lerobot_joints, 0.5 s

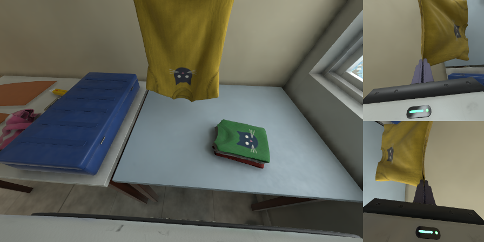R joints 123 28 -84 78 81 -76 -37, 642 -104 1306, 77 19 -61, 63 -6 77, 3. L joints 110 33 -65 66 84 -77 -69, 678 173 1305, 70 -37 -61, -63 7 -77, 3. Torso joints 348. Base. Head 3 50. Camera 147 4 1313, 64 3 -76, 5 -100 0
{"right_j1.pos": 122.7, "right_j2.pos": 28.1, "right_j3.pos": -83.8, "right_j4.pos": 78.4, "right_j5.pos": 81.5, "right_j6.pos": -75.7, "right_j7.pos": -37.4, "right_grip.pos": 2, "left_j1.pos": 110.1, "left_j2.pos": 32.7, "left_j3.pos": -65.3, "left_j4.pos": 65.6, "left_j5.pos": 84.5, "left_j6.pos": -77.2, "left_j7.pos": -68.7, "left_grip.pos": 2, "t1.pos": 347.9, "forward.pos": 0.0, "left.pos": 0.0, "turn_left.pos": 0.0, "pan.pos": 3.0, "tilt.pos": 49.9}

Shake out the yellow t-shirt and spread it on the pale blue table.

{"right_j1.pos": 118.5, "right_j2.pos": 25.6, "right_j3.pos": -85.4, "right_j4.pos": 72.2, "right_j5.pos": 74.2, "right_j6.pos": -68.3, "right_j7.pos": -39.8, "right_grip.pos": 0, "left_j1.pos": 106.8, "left_j2.pos": 26.5, "left_j3.pos": -64.4, "left_j4.pos": 53.8, "left_j5.pos": 81.6, "left_j6.pos": -68.2, "left_j7.pos": -78.3, "left_grip.pos": 0, "t1.pos": 348.0, "forward.pos": 0.0, "left.pos": 0.0, "turn_left.pos": 0.0, "pan.pos": 3.1, "tilt.pos": 49.8}
